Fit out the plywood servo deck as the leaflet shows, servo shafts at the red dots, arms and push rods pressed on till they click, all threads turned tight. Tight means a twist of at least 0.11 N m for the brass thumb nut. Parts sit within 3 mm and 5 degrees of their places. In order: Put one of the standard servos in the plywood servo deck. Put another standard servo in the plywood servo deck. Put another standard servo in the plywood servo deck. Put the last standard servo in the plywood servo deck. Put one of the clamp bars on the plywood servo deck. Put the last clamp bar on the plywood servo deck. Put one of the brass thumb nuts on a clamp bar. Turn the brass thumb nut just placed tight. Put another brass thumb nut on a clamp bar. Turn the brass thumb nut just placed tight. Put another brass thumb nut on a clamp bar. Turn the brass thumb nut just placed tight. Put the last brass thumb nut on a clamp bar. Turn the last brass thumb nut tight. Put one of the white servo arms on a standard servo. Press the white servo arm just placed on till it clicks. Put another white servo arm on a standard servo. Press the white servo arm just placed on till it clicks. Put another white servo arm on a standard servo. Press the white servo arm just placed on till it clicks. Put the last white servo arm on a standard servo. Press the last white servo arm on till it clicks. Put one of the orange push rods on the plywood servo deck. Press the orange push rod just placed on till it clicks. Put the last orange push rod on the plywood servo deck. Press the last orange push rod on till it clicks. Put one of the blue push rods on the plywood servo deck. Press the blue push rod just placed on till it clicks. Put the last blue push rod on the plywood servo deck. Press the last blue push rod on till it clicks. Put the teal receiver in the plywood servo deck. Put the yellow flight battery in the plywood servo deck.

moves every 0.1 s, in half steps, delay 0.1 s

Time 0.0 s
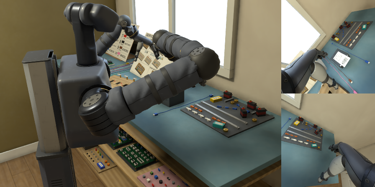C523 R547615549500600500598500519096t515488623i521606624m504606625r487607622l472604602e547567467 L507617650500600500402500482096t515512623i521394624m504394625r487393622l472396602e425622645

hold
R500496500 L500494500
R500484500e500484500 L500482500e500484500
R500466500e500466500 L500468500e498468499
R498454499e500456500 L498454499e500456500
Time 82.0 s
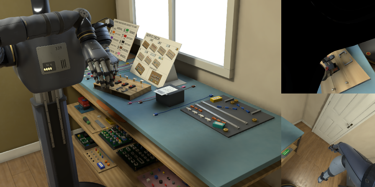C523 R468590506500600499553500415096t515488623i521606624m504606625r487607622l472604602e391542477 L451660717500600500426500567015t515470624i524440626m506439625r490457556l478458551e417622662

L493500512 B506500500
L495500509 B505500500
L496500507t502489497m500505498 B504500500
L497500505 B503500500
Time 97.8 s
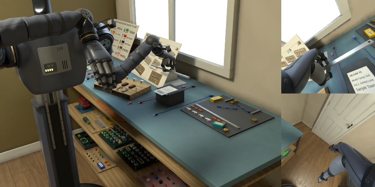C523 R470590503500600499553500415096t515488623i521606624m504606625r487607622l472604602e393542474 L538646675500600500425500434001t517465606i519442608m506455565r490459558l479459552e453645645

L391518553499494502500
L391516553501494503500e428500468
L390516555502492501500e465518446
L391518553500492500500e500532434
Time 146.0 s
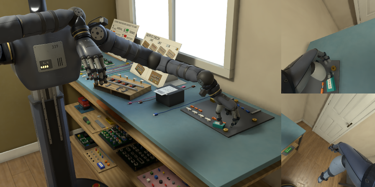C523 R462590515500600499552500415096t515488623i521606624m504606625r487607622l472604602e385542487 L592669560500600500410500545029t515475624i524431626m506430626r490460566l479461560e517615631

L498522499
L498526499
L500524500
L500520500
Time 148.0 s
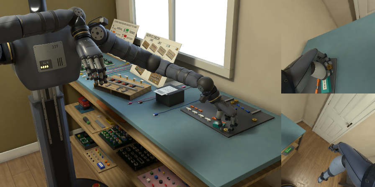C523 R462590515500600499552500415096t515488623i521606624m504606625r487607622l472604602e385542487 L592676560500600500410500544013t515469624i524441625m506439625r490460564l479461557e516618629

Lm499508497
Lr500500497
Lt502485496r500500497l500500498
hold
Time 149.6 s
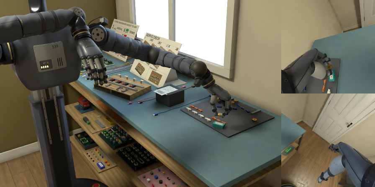C523 R462590515500600500552500415096t515488623i521606624m504606625r487607622l472604602e385542487 L583657563500600500406500534013t515469624i523441625m506440625r490458556l478459551e517610640

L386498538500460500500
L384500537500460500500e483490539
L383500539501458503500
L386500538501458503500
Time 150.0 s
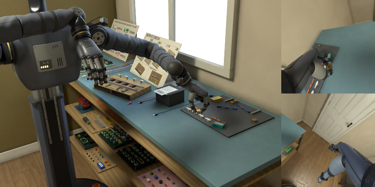C523 R462590515500600500552500415096t515488623i521606624m504606625r487607622l472604602e385542487 L560656571501600499400501506013t515469624i523441625m506440625r490458556l478459551e513606652

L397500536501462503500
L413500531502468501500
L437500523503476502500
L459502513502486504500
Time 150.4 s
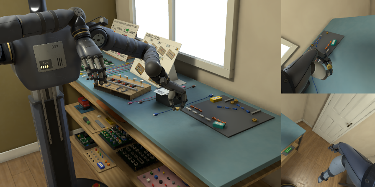C523 R462590515500600499552500415096t515488623i521606624m504606625r487607622l472604602e385542487 L538655578501600499402500479013t515469624i523441625m506440625r490458556l478459551e509611655

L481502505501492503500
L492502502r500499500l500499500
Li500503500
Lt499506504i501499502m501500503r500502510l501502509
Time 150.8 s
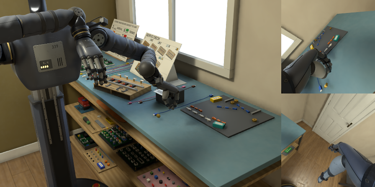C523 R462590515500600499552500415096t515488623i521606624m504606625r487607622l472604602e385542487 L533655580500600500404499471000t516457621i522447623m506447623r490457556l478459551e508614654

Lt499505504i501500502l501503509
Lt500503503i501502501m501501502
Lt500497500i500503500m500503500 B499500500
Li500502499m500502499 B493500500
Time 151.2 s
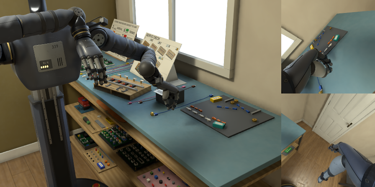C523 R462590515500600499552500415096t515488623i521606624m504606625r487607622l472604602e385542487 L532655580499600500404499472000t515462625i524447626m507447625r490460565l479461559e508614654

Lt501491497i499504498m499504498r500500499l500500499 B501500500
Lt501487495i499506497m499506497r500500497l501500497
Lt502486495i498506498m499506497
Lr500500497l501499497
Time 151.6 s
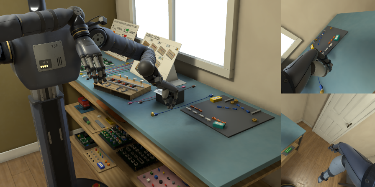C523 R461589516500600499552499415096t515488623i521606624m504606625r487607622l472604602e385542487 L532655581499600499404499472000t515458623i524449625m506449624r490459565l479461558e508614654

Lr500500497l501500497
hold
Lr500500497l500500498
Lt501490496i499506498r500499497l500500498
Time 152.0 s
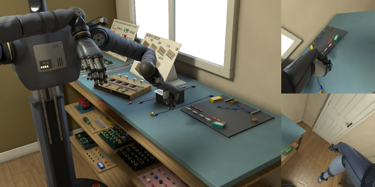C523 R462590515500600499552500415096t515488623i521606624m504606625r487607622l472604602e385542487 L532655580499600500404499472000t515456623i523449625m506450624r490460561l480461555e508614654

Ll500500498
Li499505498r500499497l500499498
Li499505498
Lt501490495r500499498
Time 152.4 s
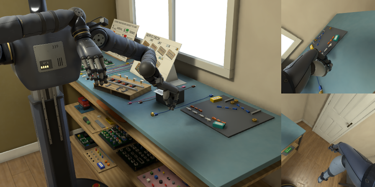C523 R462590515500600499552500415096t515488623i521606624m504606625r487607622l472604602e385542487 L533655580499600500404499472000t515456623i523450625m506450624r490459558l479461552e508614654

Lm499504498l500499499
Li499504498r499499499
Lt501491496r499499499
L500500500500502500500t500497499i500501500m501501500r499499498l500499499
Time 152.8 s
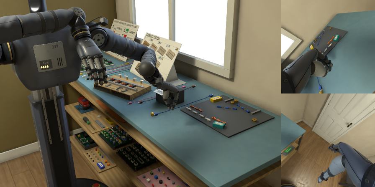C523 R462590515500600499552500415096t515488623i521606624m504606625r487607622l472604602e385542487 L533655580499600500404499472000t515456623i524450625m505450624r490458556l478459551e508614654

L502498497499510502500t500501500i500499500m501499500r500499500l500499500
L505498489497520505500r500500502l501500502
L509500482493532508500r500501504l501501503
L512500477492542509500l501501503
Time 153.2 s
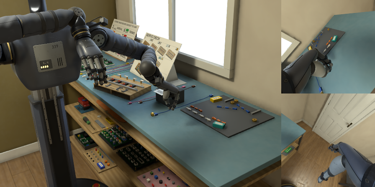C523 R462590515500600499552500415096t515488623i521606624m504606625r487607622l472604602e385542487 L533655579497600499402497479000t515458623i524449625m505449624r490457556l478458551e508612655

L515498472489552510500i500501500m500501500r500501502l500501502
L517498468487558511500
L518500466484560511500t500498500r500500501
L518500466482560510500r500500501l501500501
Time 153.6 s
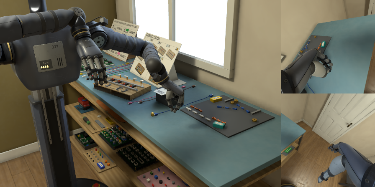C523 R462590515500600499552500415096t515488623i521606624m504606625r487607622l472604602e385542487 L536655573488599494402489516000t515458623i524449625m505449624r490458559l478460554e507607661

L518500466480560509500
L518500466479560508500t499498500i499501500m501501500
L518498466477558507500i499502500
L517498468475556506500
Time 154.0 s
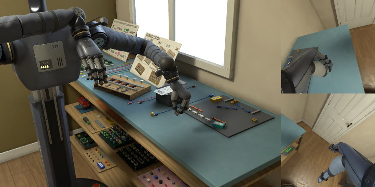C523 R462590515500600499552500415096t515488623i521606624m504606625r487607622l472604602e385542487 L539655566477597489420488558000t515458623i524449625m506449625r490458560l479460555e506605663

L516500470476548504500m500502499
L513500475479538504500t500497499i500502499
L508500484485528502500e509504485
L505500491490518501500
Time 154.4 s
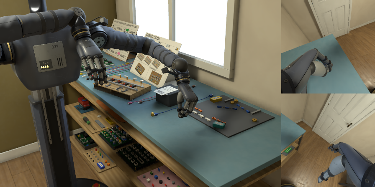C523 R462590515500600499552500415096t515488623i521606624m504606625r487607622l472604602e385542487 L542655559469594483446497584000t514458624i523450626m506449625r490458560l479460555e509603659

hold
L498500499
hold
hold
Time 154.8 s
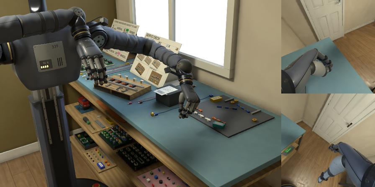C523 R462590515500600499552500415096t515488623i521606624m504606625r487607622l472604602e385542487 L543655558467593482453500588000t515458624i524450625m506449625r490458560l479460555e510604658

Lt499498499i499500500
Lt499507502i501490503m499506494
Lt499525504i500471504m498513479r500501501
Lt497540502i496457501m499512463r500501503l500500502
L500500500t500540499i493460497m500502458r500502504
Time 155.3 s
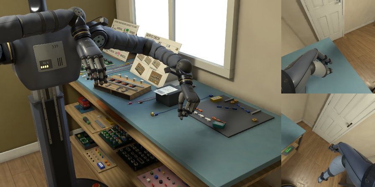C523 R462590515500600499552500415096t515488623i521606624m504606625r487607622l472604602e385542487 L543655558467593482452500588011t514472627i524432629m505459611r490459561l479460555e510604658

Lt501532496i493471495m501496473l500500503
Lt502519496i494484495m501496489r500500502
Lm501498497r500500502
Lt501504499m501499497l500501501
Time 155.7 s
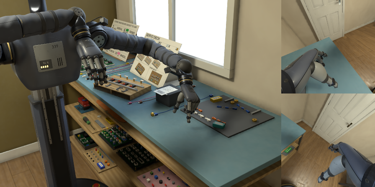C523 R462590515500600499552500415096t515488623i521606624m504606625r487607622l472604602e385542487 L543655558467593482452500588067t514510624i516398625m506458577r490460565l479460558e510604658

Lr500500501
Li500496499 B498500500
Ll501501501 B490500500
B477500501
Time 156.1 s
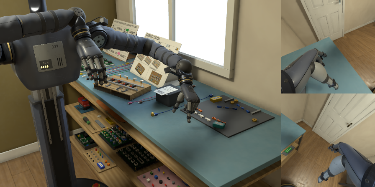C523 R462590515500600500552500415096t515488623i521606624m504606625r487607622l472604602e385542487 L542655558467593482452500588070t515512623i515397624m506457574r490460566l478461559e510604658

B464500501
B453500502
B444500502
B438500502
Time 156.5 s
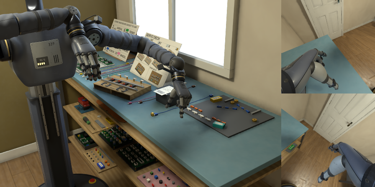C523 R453590530500600500552500415096t515488623i521606624m504606625r487607622l472604602e378542499 L534655573467593482452500588071t515512623i515394624m506457574r490460566l479461560e503604670

B436500501
B438500502
B443500502
B450500502
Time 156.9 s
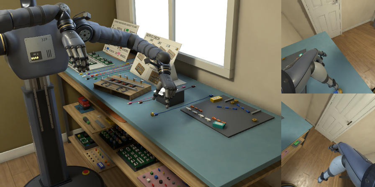C523 R439590554500600499553500415096t515488623i521606624m504606625r487607622l472604602e364542522 L520655597467593482452500588071t515512623i515394624m506457574r490460566l479461560e488604694

B459500501
B471500501
B485500500
hold
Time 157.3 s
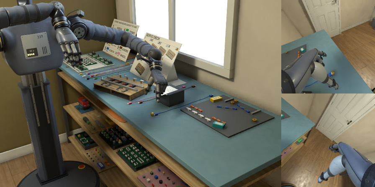C523 R431589568500600499553499415096t515488623i521606624m504606625r487607622l472604602e355542537 L511655611467593481451501587071t515512623i515394624m506457574r490460566l479461560e479604709

hold
hold
hold
hold
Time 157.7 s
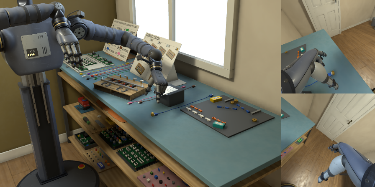C523 R432590566500600500553500415096t515488623i521606624m504606625r487607622l472604602e355542538 L512655610467593482451500587071t515512623i515394624m506457574r490460566l479461560e478604710

hold
hold
Lt500499500i500501500
L501506498t500491502i500509502
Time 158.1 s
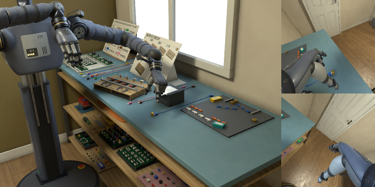C523 R431590567500600499553500415096t515488623i521606624m504606625r487607622l472604602e355542538 L512655610467593482451500587071t515512623i515395624m506457574r490460566l479461560e478604710

L502512497t500487501i500514501
L503526495500502500500t500485501i500516501
L501538494t500489500i500512500
L500542496t500489500i500513500
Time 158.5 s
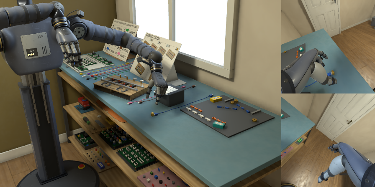C523 R431590567500600499553500415096t515488623i521606624m504606625r487607622l472604602e355542538 L512658610467593482452500588052t515500625i515409625m506457574r490460566l479461560e478605709

L501540498t500488500i500512500
L500532500t500488500i500512500
L499522502t500490500i500507500
L500510500t500491500i500505500
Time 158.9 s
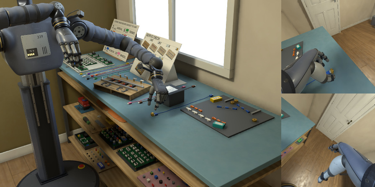C523 R431590567500600499553500415096t515488623i521606624m504606625r487607622l472604602e355542538 L512667609467593482452500588028t515485625i515425625m506457574r490460566l479461560e477610707

Lt500501500
Lt501497499i501508499m500500499r500499499l500499499
Lt500500499i500501500m500499500r500499500l500499500
Lt500493499i500504499r500500499l500500499
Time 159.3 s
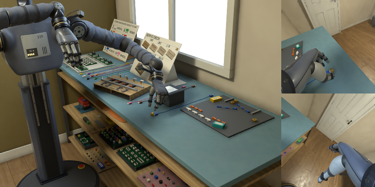C523 R431590567500600499553500415096t515488623i521606624m504606625r487607622l472604602e355542538 L512668609467593482452500588021t515480624i516431625m507457574r490460566l479461559e477611706

Lt499498500i499498500r500500501l500500501
Lt500498500i500503500r500501500l500501500
Lt501494499i501508499m500500498r500500498l500500498
Lt500499500i500501500m499500500r500500499l501500500
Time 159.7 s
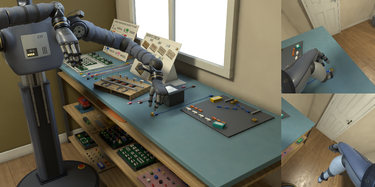C523 R431590567500600499553500415096t515488623i521606624m504606625r487607622l472604602e355542538 L512668609467593482452500588017t515477624i515432625m507456574r490460566l479461559e477611707

L499506502t500501501i500496501m500500501r500499500l500500501
L499516502i499494501
L499528502r500500501
L499534502
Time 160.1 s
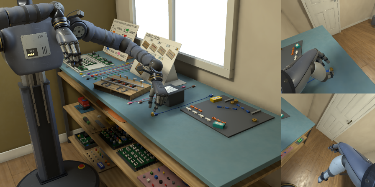C523 R431590567500600499553500415096t515488623i521606624m504606625r487607622l472604602e355542538 L512669609467593482452500588018t515476624i515431626m506456574r490460566l479461560e477612706

L497534501
L500528500
L501516498
L500508500
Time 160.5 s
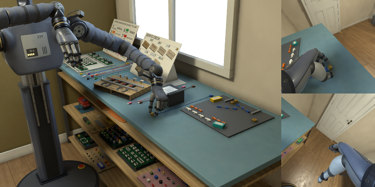C523 R431590567500600499553500415096t515488623i521606624m504606625r487607622l472604602e355542538 L512677609467593482452500588018t515477625i515430625m507456574r490460566l478461560e475616705

hold
L499502502
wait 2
Lt500494500i500504500
Lt500493500i500505500
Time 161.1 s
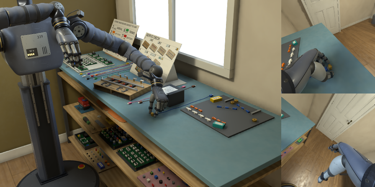C523 R431590567500600499553500415096t515488623i521606624m504606625r487607622l472604602e355542538 L512677610467593482452500588018t515477625i515430625m507456574r490460566l478461560e475617705

Li500505500
Lt500495500i500505500
Lt500495500i500505500
Lt500495500i501505500
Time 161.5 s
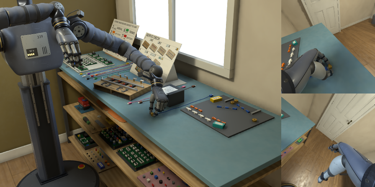C523 R431590567500600499553500415096t515488623i521606624m504606625r487607622l472604602e355542538 L512677610467593482452500588009t515470625i515435626m507456574r490460566l478461560e475617705

Lt500497499i500504499
Lt500492497i501508497m500500498r500500498l501500498
Lt501487495i502513495m500500497r500500497
Ll501500497
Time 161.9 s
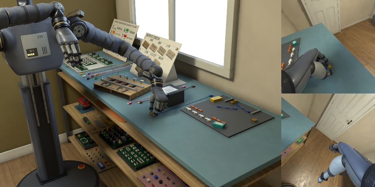C523 R431590567500600499553500415096t515488623i521606624m504606625r487607622l472604602e355542538 L512677610467593482452500588007t515469625i515437626m507456574r490460566l479461560e475617705

Lt502487496m500500497r500500497l501500497
Lm500500497r500500497
Lm500500497r500500497l501500497
Lm500500497r500500497
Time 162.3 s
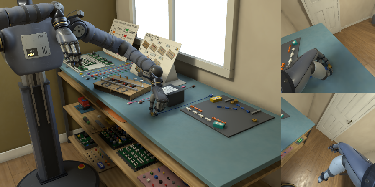C523 R431590567500600499553500415096t515488623i521606624m504606625r487607622l472604602e355542538 L512677610467593482452500588006t515468624i515438625m507456571r490460562l479461556e475617705

hold
Lm500500497r500499497l500500498
L500494500
L500488500501498498500m500500497l500499498
L498482499503498495500
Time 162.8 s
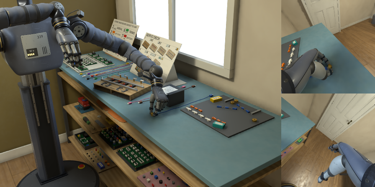C523 R431590567500600499553500415096t515488623i521606624m504606625r487607622l472604602e355542538 L512677610467593482452500588006t515468624i515438625m507456566r491460558l479461553e475616705

L498480496505500491500m500500497r499499499l500499499
L495482492511500481500
L490490489518500471500
L487496487522502464500m500499499r500499499l500499500
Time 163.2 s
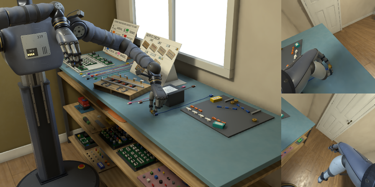C523 R431590567500600499553500415096t515488623i521606624m504606625r487607622l472604602e355542538 L512674609474596486452500587006t515468624i515438625m507456563r490459557l479460552e477612706

L488498486522502460500
L488498486521500457500
L488502486523500458500
L489502487524500456500
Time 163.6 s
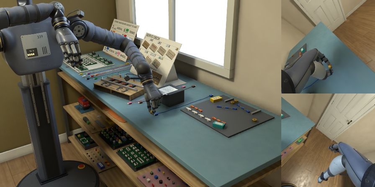C523 R431590567500600499553500415096t515488623i521606624m504606625r487607622l472604602e355542538 L510673607503600502452499588006t515468624i515438625m507455562r490458556l478459551e478612704

L490502485524500456500
L489502484524500456500
L488504486524500456500
L489504487523500458500
